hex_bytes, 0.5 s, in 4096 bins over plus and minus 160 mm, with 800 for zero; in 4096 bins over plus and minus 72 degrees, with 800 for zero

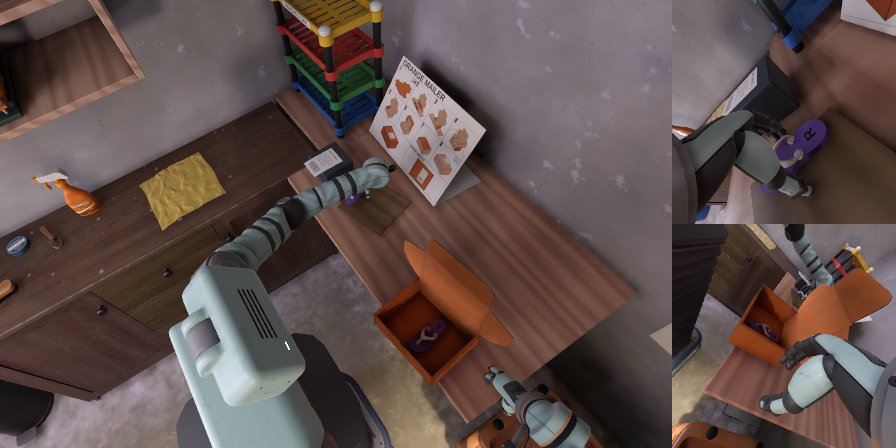R 230 958 153, 0 100 -1, -32 1 95, 50, tips 13 8 104, 18 70 105, 4 70 105. L -58 1101 837, 0 100 0, 73 0 -69, 70, tips 12 2 104, 17 -81 105, 3 -80 105. Base. Camera 1941, -10 84 54, 99 12 0

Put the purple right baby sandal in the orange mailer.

8008008008008008006138008008008008008008008008008008008008008008004417FF7B38008018368017FF843800800800800
